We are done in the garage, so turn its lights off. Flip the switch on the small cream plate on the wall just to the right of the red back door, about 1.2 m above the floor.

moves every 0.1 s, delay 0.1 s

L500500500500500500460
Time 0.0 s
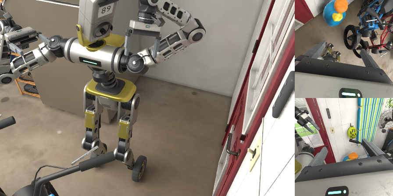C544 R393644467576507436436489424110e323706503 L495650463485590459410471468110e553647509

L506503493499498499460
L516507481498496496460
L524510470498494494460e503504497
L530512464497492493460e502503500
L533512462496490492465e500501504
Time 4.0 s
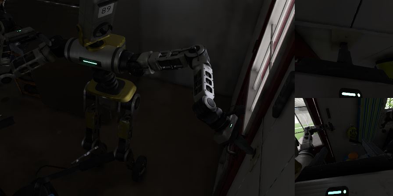C544 R393644467576507436436489424110e323706503 L589684376573553458450500413000e553656471

hold
L492496505501501500500
L483493512
L473489517
L467489519500500500540
L466489520500500500540
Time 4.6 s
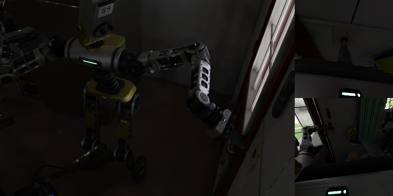C544 R393644467576507436436489424110e323706503 L580681382573553457449500414000e553652477

L468489519500500500540
L473490517500500500540
L478493513501500500540
L487496507501499500537
hold
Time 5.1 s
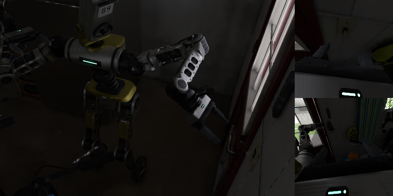C544 R393644467576507436436489424110e323706503 L565676391573553457449501414098e552648481

hold
hold
hold
hold
hold
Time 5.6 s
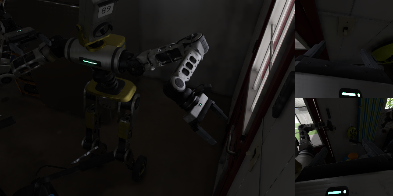C544 R393644467576507436436489424110e323706503 L565676391574553458450501413110e552648481

hold
hold
hold
hold
hold
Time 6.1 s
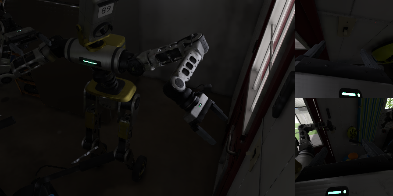C544 R393644467576507436436489424110e323706503 L565676391574553458450501413110e552648481

done
